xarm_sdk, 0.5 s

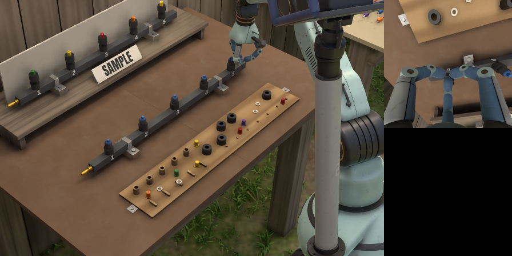R 518 -273 905, -1 1 -100, 70 72 0, 10, tips 0 -14 132, 11 6 132, -11 6 132. Base. Camera -495 1148 2109, 49 -57 -65, -75 -66 2
arm.set_servo_cartesian([518.0, -272.6, 905.5, 180.0, -0.4, 135.9])
arm.set_gripper_position(59)
arm.move_thumb(0.0, -13.7, 132.3)
arm.move_index(10.7, 6.4, 131.9)
arm.move_middle(-11.0, 6.3, 131.8)
base.move(0.0, 0.0, 0.0)

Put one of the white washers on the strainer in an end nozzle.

arm.set_servo_cartesian([565.3, -279.2, 917.3, 179.6, -0.1, 148.1])
arm.set_gripper_position(0)
arm.move_thumb(0.0, -8.7, 128.3)
arm.move_index(4.2, 1.9, 126.9)
arm.move_middle(-5.0, 2.3, 127.8)
base.move(-0.2, 0.1, 0.0)
